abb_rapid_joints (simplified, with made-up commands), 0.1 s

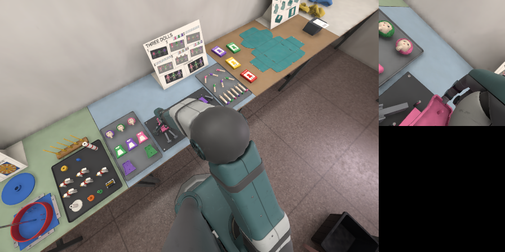R joints -89 42 105 -5 0, 58 592 894, 0 0 -100, 2 100 0, 43, tips 15 7 124, 15 85 125, 6 45 63. Torso joints 673. Base. Head 53 66. Camera -24 221 1601, 24 33 -91, 80 -60 0
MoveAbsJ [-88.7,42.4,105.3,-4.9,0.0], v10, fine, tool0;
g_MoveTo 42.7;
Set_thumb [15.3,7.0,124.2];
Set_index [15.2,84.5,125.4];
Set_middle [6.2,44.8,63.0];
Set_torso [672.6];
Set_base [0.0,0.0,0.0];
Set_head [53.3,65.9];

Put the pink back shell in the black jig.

MoveAbsJ [-89.4,46.7,103.4,-7.7,-0.4], v200, fine, tool0;
g_MoveTo 27.5;
Set_thumb [14.3,22.0,123.2];
Set_index [16.0,71.1,124.4];
Set_middle [6.3,44.9,63.1];
Set_base [0.2,0.0,0.0];
Set_head [53.2,65.9];
